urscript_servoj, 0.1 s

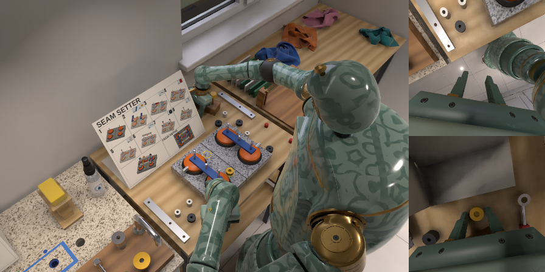R joints 47 57 -53 60 104 -78 -38, 491 -495 17, 12 16 -98, 81 -58 1, 40. L joints 74 33 -89 130 106 -113 58, 313 99 140, 0 0 -100, -96 -27 0, 40. Torso joints 367. Base. Camera 302 548 1123, 9 -63 -77, -99 -16 2
servoj([0.8190, 0.9916, -0.9255, 1.0522, 1.8103, -1.3674, -0.6639]) # right
rq_move(161) # right
servoj([1.2889, 0.5846, -1.5544, 2.2608, 1.8534, -1.9799, 1.0168]) # left
rq_move(163) # left
set_torso([0.367])
set_base([0.000, 0.000, 0.0000])

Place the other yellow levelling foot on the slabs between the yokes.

servoj([0.8281, 0.9849, -0.9282, 1.0406, 1.8134, -1.3832, -0.6603]) # right
rq_move(196) # right
set_base([0.000, 0.000, 0.0006])
